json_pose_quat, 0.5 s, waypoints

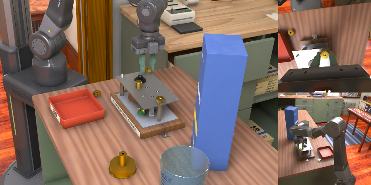R 556 42 125, 0 0 -100, 44 90 0, 27. Base. Camera 1363 -1047 850, -52 68 -52, 78 63 3
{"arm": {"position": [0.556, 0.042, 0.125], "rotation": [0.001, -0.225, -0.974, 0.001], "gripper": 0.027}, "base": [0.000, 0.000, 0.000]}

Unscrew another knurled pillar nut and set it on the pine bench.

{"arm": {"position": [0.557, 0.042, 0.126], "rotation": [0.000, 0.366, -0.931, -0.002], "gripper": 0.000}}
